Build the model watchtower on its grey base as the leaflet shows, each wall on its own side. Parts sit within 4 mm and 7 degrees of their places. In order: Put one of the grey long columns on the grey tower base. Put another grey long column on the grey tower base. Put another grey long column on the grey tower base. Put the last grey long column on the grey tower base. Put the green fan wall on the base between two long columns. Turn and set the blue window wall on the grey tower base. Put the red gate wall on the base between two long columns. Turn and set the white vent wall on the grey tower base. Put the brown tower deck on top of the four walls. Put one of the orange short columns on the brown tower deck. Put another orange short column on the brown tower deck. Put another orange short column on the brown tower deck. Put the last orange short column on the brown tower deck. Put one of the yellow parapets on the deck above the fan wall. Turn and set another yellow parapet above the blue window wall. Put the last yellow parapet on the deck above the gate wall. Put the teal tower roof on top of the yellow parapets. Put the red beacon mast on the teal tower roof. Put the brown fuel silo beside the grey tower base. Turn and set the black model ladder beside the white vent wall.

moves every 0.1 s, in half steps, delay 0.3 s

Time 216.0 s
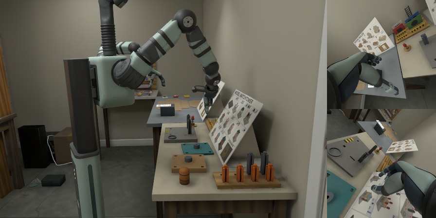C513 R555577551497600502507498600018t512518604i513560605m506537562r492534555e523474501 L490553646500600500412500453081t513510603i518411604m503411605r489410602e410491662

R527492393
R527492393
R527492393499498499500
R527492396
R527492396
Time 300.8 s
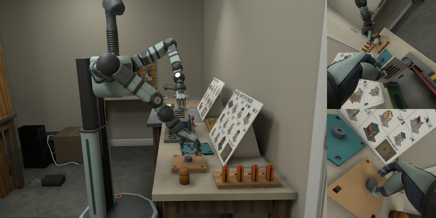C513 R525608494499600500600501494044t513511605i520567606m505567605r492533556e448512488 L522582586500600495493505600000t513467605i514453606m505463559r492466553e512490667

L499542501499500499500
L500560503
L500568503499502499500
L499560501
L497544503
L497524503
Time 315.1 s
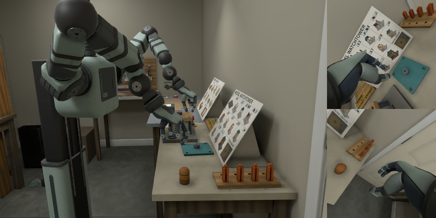C513 R507571430500600500598500479044t513511605i520568606m505568605r492534556e454484390 L531571537499600500402499522007t512475605i513446605m506463563r492466555e483478590

B509453500
B507458500
B506463500
B506469499
B505475499
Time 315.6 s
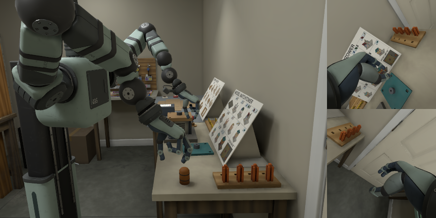C513 R506571396500600500598500479044t513511605i520568606m505568605r492534556e452484355 L530571503499600500402499522007t512475605i513446605m506463563r492466555e482478555

B503481500
B502487500
hold
hold
hold
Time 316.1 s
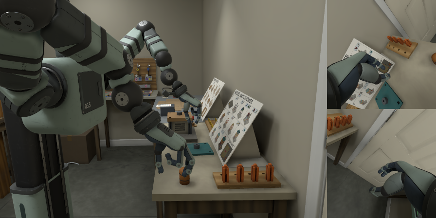C513 R505571382500600500598500479044t513511605i520568606m505568605r492534556e451484343 L529571489499600500402499522007t512475605i513446605m506463563r492466555e481478543

hold
hold
hold
L507496485500498500500
L517500469500494500500t500501500i500499500
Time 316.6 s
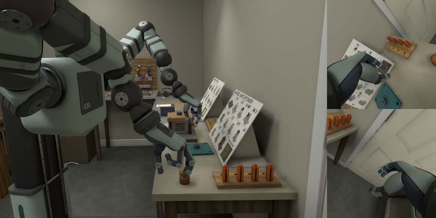C513 R505571382500600500598500479044t513511605i520568606m505568605r492534556e451484342 L529571489499600500402499522007t512475605i513446605m506463563r492466555e481478542

L532516450500492500500t500505500i500496500
L542534434500490500500t500507500i500493500
L546546424501488499500
L546550421500488497500
L545552423499488499500
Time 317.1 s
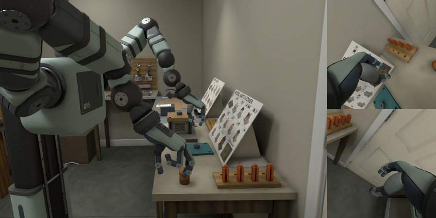C513 R505571382500600500598500479044t513511605i520568606m505568605r492534556e451484342 L533573482499600500402499519009t512476605i513445605m506463563r492466555e488476532

L544552427499488499500
L541550433499488499500
L536548440499490499500
L526540458499494499500
L515530475500496500500
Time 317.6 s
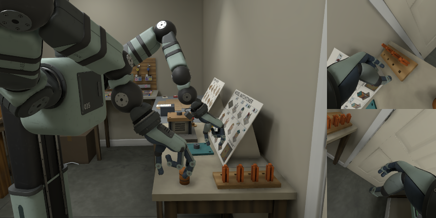C513 R505571381500600500598500479044t513511605i520568606m505568605r492534556e451483342 L548588460500600500400500506018t512481605i513439605m506463563r492466555e506488498

L506514492
L500502500
hold
hold
hold
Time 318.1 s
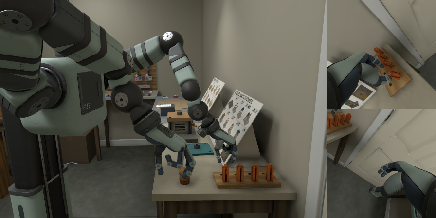C513 R505571381500600500598500479044t513511605i520568606m505568605r492534556e451483342 L554596451500600501400500501018t512482605i513439605m506463563r492466555e508495489

hold
L500500503
L500500506
hold
hold
hold
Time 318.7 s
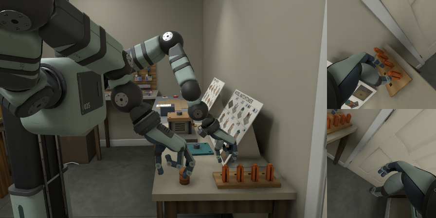C513 R505571381500600500598500479044t513511605i520568606m505568605r492534556e451484342 L554596451500600500400500501018t512482605i513439605m506463563r492466555e509495490

L499520504499498499500
L498542507
L499548504
L500542503e511538495
L499524501e508528500
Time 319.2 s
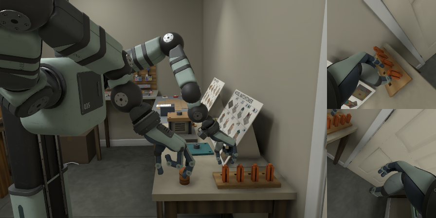C513 R505571381500600500598500479044t513511605i520568606m505568605r492534556e451484342 L554600452500600500400500501018t512482605i513439605m506463563r492466555e509496489

hold
L496500501
Lt500497500i500502500
Lt500493500i500505500
Li500505500
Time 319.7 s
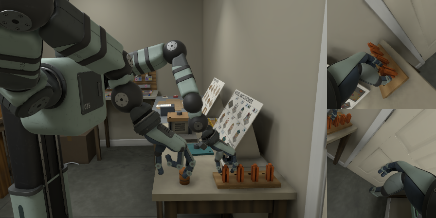C513 R505571381500600500598500479044t513511605i520568606m505568605r492534556e451484342 L554607452500600500400500500018t512482605i513439605m506463563r492466555e511503489

Lt500494500i500505500
L499498501t500495500i500505500
Lt500499500i500502500
L499494501t501497499i501504499m500500499
L499478501m500500498r500500499
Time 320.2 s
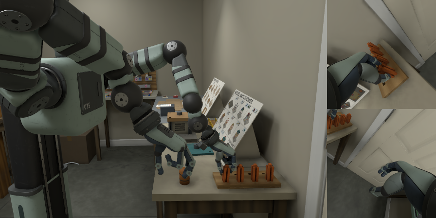C513 R505571381500600500598500479044t513511605i520568606m505568605r492534556e451484342 L554607452500600500400500500008t512475605i513445606m506463563r492466555e511503489

L499456501t500494499i500505499m500500497r500500498
L499430504
L497414514
L494424545
L492444578
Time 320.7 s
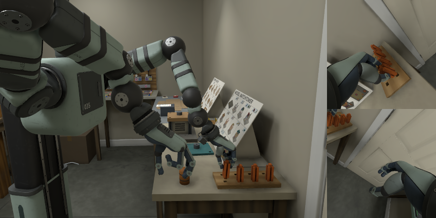C513 R505571381500600500598500479044t513511605i520568606m505568605r492534556e451484342 L554598452500600500400500500007t512474605i512445606m506463560r492466553e509496491

L491466597
L488480606
L488486609
L488486609e466498606
L487488607
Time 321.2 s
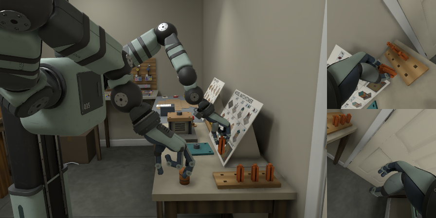C513 R505571381500600500598500479044t513511605i520568606m505568605r492534556e451484341 L552585469500600500400500500007t512474605i512445606m506463560r492466553e504485506

L487488607
L488486606503502500500
L488486606
L486486606
L487486607
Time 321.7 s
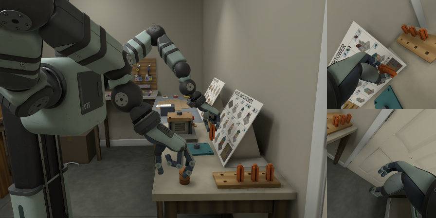C513 R505571382500600500598500479044t513511605i520568606m505568605r492534556e451484341 L549581502500600500400500501007t512474605i512445606m506463560r492466553e489485539

L487486607e425532570
L487488604e436510543
L487490602500500500500e465456492
L487486604e488430462
L487484604e496448465
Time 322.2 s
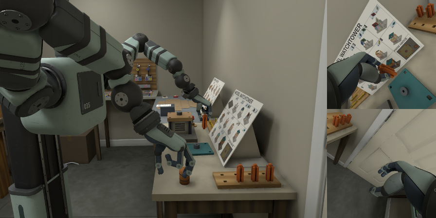C513 R505571382500600500598500479044t513511605i520568606m505568605r492534556e451484341 L546579528500600500400500502007t512474605i512445606m506463560r492466553e473490557

L486486603e502472476
L486486606e510484482
L487486607e520496486
L488488606500502500500e524508493
L487488604e527520502
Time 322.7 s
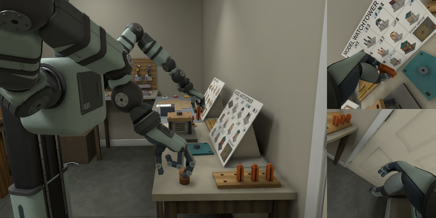C513 R505571381500600500598501479044t513511605i520568606m505568605r492534556e451484341 L543575556500600500400500502007t512474605i512445606m506463560r492466553e467479552

L486486603e524530510
L487486602e521542519
L489486603e508554531
L489488603501500499500e491566545
L489494597
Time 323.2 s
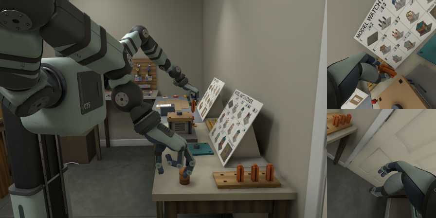C513 R505571382500600500598500479044t513511605i520568606m505568605r492534556e451484342 L539572589500600500400500503007t512474605i512445606m506463560r492466553e474484552

L489504583
L491516554
L494524525
L498516507
hold
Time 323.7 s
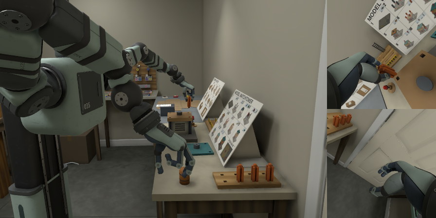C513 R505571382500600500598500479044t513511605i520568606m505568605r492534556e451484341 L537572611500600500400500503007t512474605i512445606m506463560r492466553e471500562

hold
hold
hold
hold
L497496497
L496496496
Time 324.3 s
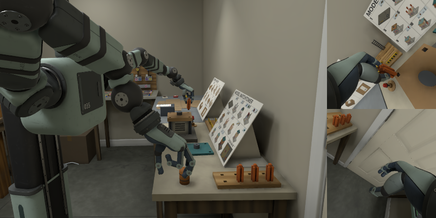C513 R505571382500600500598500479044t513511605i520568606m505568605r492534556e451484341 L537576613500600500400500503007t512474605i512445606m506463560r492466553e470506564

L494496494
L496496496
hold
hold
hold
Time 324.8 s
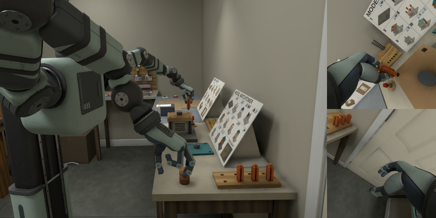C513 R505571382500600500598500479044t513511605i520568606m505568605r492534556e451484341 L536575613500600500400500503007t512474605i512445606m506463560r492466553e470505564

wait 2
L496502499496500496500
L493508498494500491500
L492512500494500491500
L492510500496500493500
L493508498497500494500
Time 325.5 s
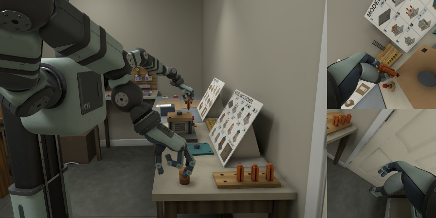C513 R505571382500600500598500479044t513511605i520568606m505568605r492534556e451484341 L536577613503600498400503503007t512474605i512445606m506463560r492466553e469507565

L496506499
L497506497500500500500
L497508497
L497508497
L496506499
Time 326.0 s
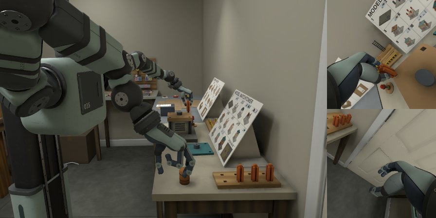C513 R505571382500600500598500479044t513511605i520568606m505568605r492534556e451484341 L536580613507600496400507503007t512474605i512445606m506463560r492466553e467511566

L496506499
L497504497
hold
hold
L499486499
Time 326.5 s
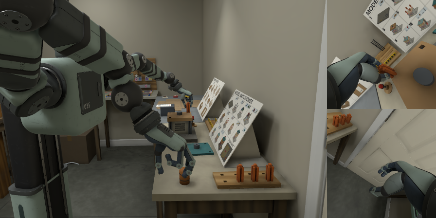C513 R505571382500600500598500479044t513511605i520568606m505568605r492534556e451484341 L536582613507600496400507503007t512474605i512445606m506463560r492466553e467512567

L497476500499500501500
L499478499499500504500
L497488497498498507500
L497494497499498504500
L497496497499500501500
hold
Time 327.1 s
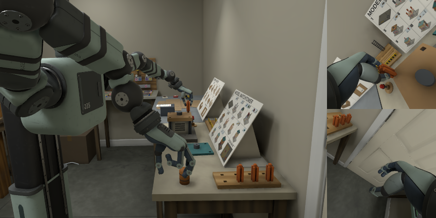C513 R505571382500600500598500479044t513511605i520568606m505568605r492534556e451484341 L536579613505600495400505503007t512474605i512445606m506463560r492466553e468511566

hold
hold
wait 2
L497496497501500496500
L494496497504500493500
L494496497
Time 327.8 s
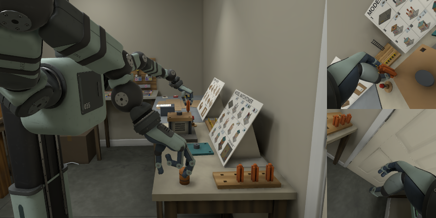C513 R505571382500600500598500479044t513511605i520568606m505568605r492534556e451484341 L536578613503600494400503502007t512474605i512445606m506463560r492466553e468511566

hold
hold
hold
hold
hold
hold
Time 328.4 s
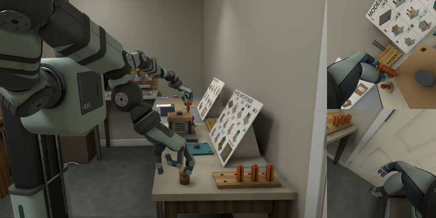C513 R505571382500600500598500479044t513511605i520568606m505568605r492534556e451484341 L536578613506600496400506502007t512474605i512445606m506463560r492466553e468509566

L497500497
L499502499
L499504499
L497504497
L497506497
L496506499
L496502499
hold
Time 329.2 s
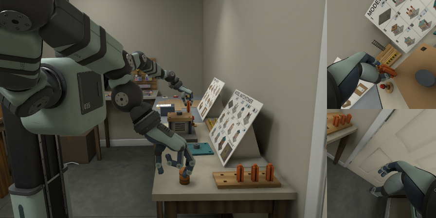C513 R505571382500600500598500479044t513511605i520568606m505568605r492534556e451484341 L536580613506600496400506502007t512474605i512445606m506463560r492466553e468511566

L497498497
hold
hold
L497500497500500497500
L497502497
L496504499
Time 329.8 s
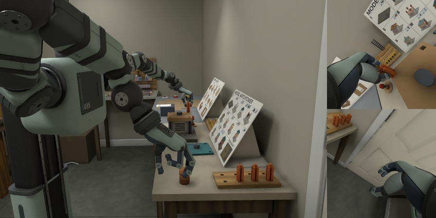C513 R505571382500600500598500479044t513511605i520568606m505568605r492534556e451484341 L536581613506600496400506502007t512474605i512445606m506463560r492466553e468511566

L496502499
L497500497
L497500497
hold
hold
L496486499
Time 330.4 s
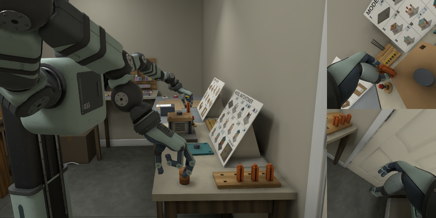C513 R505571382500600500598500479044t513511605i520568606m505568605r492534556e451484341 L536582613507600496400507502007t512474605i512445606m506463560r492466553e468512567

L497476497
L496476496501498499500
L493482496501496496500
hold
hold
L497498497
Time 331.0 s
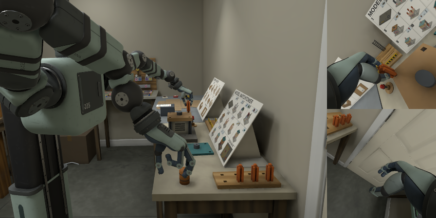C513 R505571382500600500598500479044t513511605i520568606m505568605r492534556e451484341 L536579613507600496400507502007t512474605i512445606m506463560r492466553e468509566

hold
hold
hold
hold
hold
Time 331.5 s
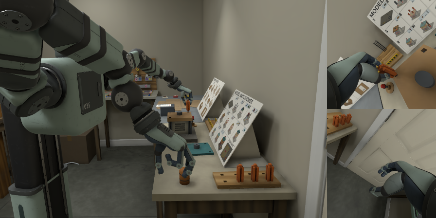C513 R505571382500600500598500479044t513511605i520568606m505568605r492534556e451484341 L535578613508600496400508500007t512474605i512445606m506463560r492466553e467507566

L500498500500502503500
L501498501
L499498499500502503500
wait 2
L496498499
hold
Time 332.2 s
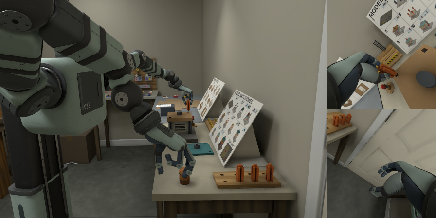C513 R505571382500600500598500479044t513511605i520568606m505568605r492534556e451484341 L536578613506600496400506502007t512474605i512445606m506463560r492466553e468509566

hold
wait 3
L497500497
L497504497
L497506497t502495499m500500499r500500499
L497506500
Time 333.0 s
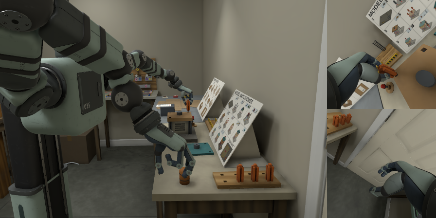C513 R505571382500600500598500479044t513511605i520568606m505568605r492534556e451484341 L536578613506600496400506502007t512474605i512445606m506463560r492466553e468509566

L497506500
L497506497
hold
hold
hold
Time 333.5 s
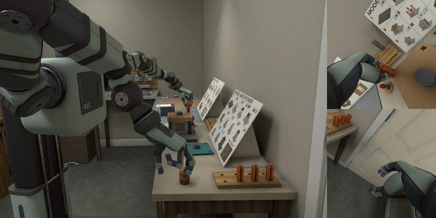C513 R505571382500600500598500479044t513511605i520568606m505568605r492534556e451484341 L536581613506600496400506502007t513474605i512445606m506463559r492466552e468511566

L496500499
L496502499497500500500t500495498
L497504497
L499504499
hold
hold
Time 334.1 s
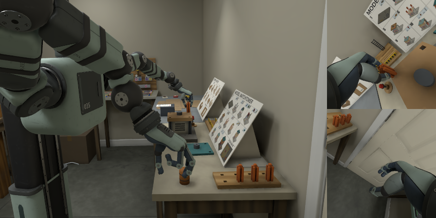C513 R505571382500600500598500479044t513511605i520568606m505568605r492534556e451484341 L536581613506600495400506502007t513474605i512445606m506463559r492466552e468512566

L497498497t500496499i501504499
L497496497t500499500i500501500
Lt500501500i500499500
hold
Lt500501500i500499500
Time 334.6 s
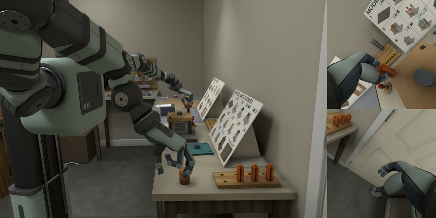C513 R505571382500600500598500479044t513511605i520568606m505568605r492534556e451484341 L536582613506600495400506502008t513475605i513445606m506463559r492466552e468512567

Lt500501500i500499500
Lt500503500i500497500
L497490497t500506500i500494500m500500501r500500501
L497472497i500495500m500500502r500500502
L497452497i500498500r500500502
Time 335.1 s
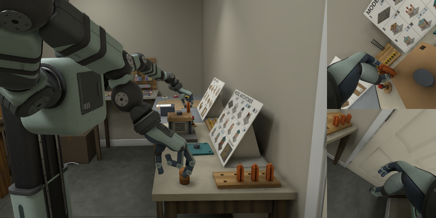C513 R505571382500600500598500479044t513511605i520568606m505568605r492534556e451484341 L536582613506600495400506502010t513476605i513444606m506463559r492466552e468512567

L497428494m500500502r500500502
L499416484e507448482
L506436449501500501500e523422464
L513470415
L516496398m499500501
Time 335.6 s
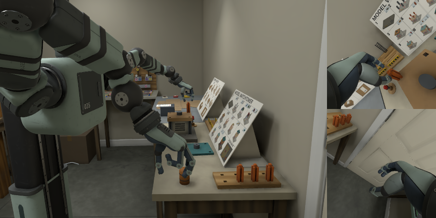C513 R505571382500600500598500479044t513511605i520568606m505568605r492534556e451484341 L536567612506600495400506502018t512482605i513439606m506463561r492466555e468503564

L517514394501500501500
L514522394
L514522394
L516520396
L517520394501502501500
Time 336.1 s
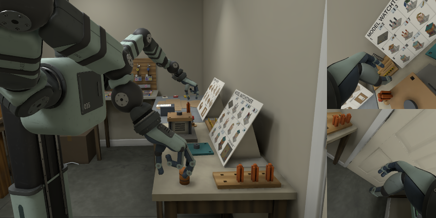C513 R505571381500600500598500479044t513511605i520568606m505568605r492534556e451484341 L541566589505600497400505501018t512482605i513439606m505463562r492466555e476485551

L516520393
L516518393
L517518394
L517520397501500501500
L517520397
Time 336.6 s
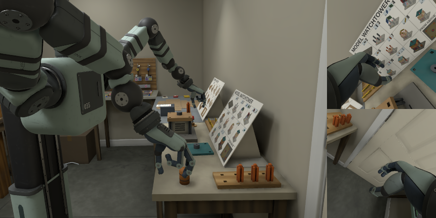C513 R505571382500600500598500479044t513511605i520568606m505568605r492534556e451484342 L546572561504600497400504502018t512482605i513439606m505463562r492466555e485476535

L517518394e522496442
L517518394500500503500e519498445
L517518397e522504437
L517518397
L516520396
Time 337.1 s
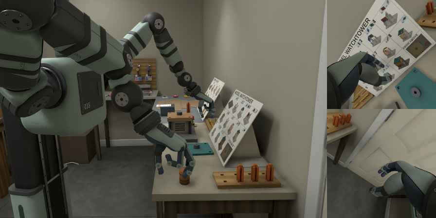C513 R505571381500600500598500479044t513511605i520568606m505568605r492534556e451484342 L552577532503600498400503502018t512482605i513439606m505463562r492466555e492473518

L516520396
L517520397501500501500
L517518397
L517518397
L517520397
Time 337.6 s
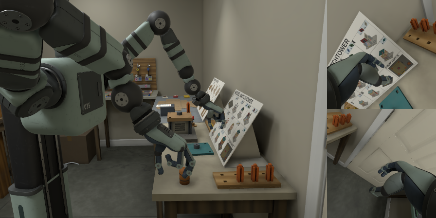C513 R505571381500600500598500479044t513511605i520568606m505568605r492534556e451484342 L557584501502600498400502502018t512482605i513439606m505463562r492466555e498476495

L517520397501500501500
L517520397
L519520398
L516520404e509538463
L513518415500498500500e514538480
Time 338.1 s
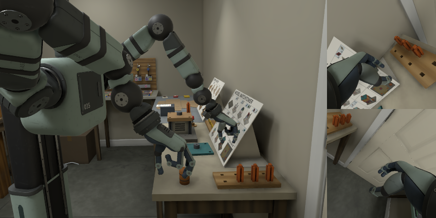C513 R505571381500600500598500479044t513511605i520568606m505568605r492534556e451484342 L563590472500600500400500502018t512482605i513439606m505463562r492466555e499483476

L511520442e513536485
L506520466500500500500e513532490
L500512486e510520499
hold
hold
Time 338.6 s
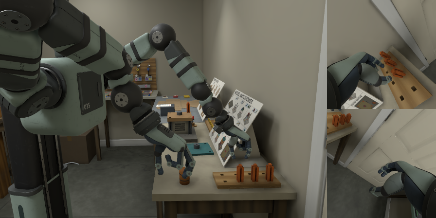C513 R505571381500600500598500479044t513511605i520568606m505568605r492534556e451484342 L567595453500600500400500501018t512482605i513439606m505463562r492466555e500490469

L499498504
hold
hold
L500500503
L500500506
L498500507
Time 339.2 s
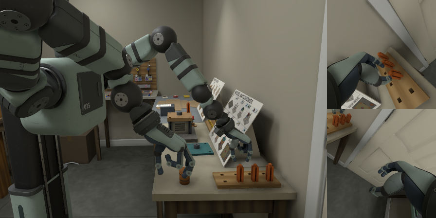C513 R505571381500600500598500479044t513511605i520568606m505568605r492534556e451484342 L567596452500600500400500501018t512482605i513439606m505463562r492466555e501492469

hold
hold
L499502501
L497520500
L497540500
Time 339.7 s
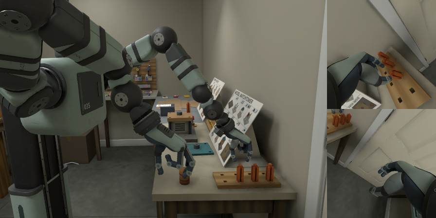C513 R505571381500600500598500479044t513511605i520568606m505568605r492534556e451484342 L567596452500600500400500501018t512482605i513439606m505463562r492466555e502492470

L499548501
L499542501
L499524501
L497506503
hold
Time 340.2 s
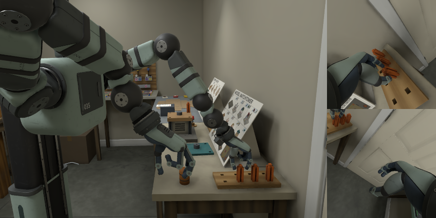C513 R505571381500600500598500479044t513511605i520568606m505568605r492534556e451484342 L567606452500600500400500501018t512482605i513439606m505463562r492466555e504500468

Lt500498500i500504500
Lt500494500i500508500
Li500508499
Lt500495500i500508499
Lt500495500i501507500
